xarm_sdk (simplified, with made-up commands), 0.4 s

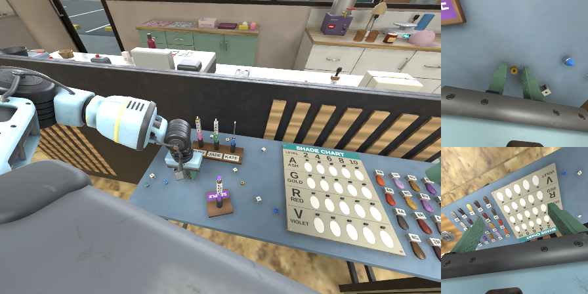R 399 -280 1180, 0 0 -100, 0 100 0, 110. L 410 268 864, 0 0 -100, -23 97 0, 27. Base. Head 22 47. Camera 146 30 1386, 63 26 -73, 38 -92 0
right.set_servo_cartesian([398.9, -280.0, 1179.9, -179.8, 0.3, 179.9])
right.set_gripper_position(850)
left.set_servo_cartesian([409.9, 267.8, 863.5, -180.0, 0.1, -166.9])
left.set_gripper_position(207)
base.move(0.0, 0.0, 0.0)
head.move(22.4, 47.3)

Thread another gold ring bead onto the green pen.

right.set_servo_cartesian([399.2, -280.2, 1179.9, -179.8, 0.3, 179.9])
left.set_servo_cartesian([409.8, 267.8, 864.5, -180.0, 0.1, -166.9])
left.set_gripper_position(75)
